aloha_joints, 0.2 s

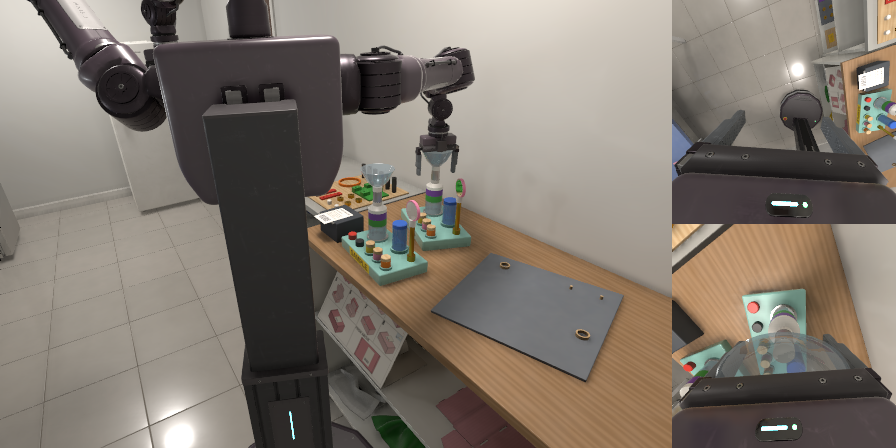R joints 89 54 -109 47 -75 13 85, 538 -533 201, 0 0 -100, 0 -100 0, 110. L joints -30 146 45 95 -84 46 133, 483 251 506, 0 0 -100, 0 -100 0, 110. Torso joints 898. Base. Camera -729 -56 662, 89 -9 -44, -12 -99 -5
[-0.517, 2.547, 0.778, 1.653, -1.465, 0.797, 2.323, 1.00, 1.558, 0.936, -1.894, 0.814, -1.315, 0.221, 1.484, 1.00, 0.898, 0.000, 0.000, 0.000]

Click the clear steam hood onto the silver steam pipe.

[-0.518, 2.548, 0.777, 1.651, -1.465, 0.797, 2.323, 1.00, 1.558, 0.934, -1.895, 0.812, -1.316, 0.222, 1.482, 1.00, 0.898, 0.000, 0.000, 0.000]
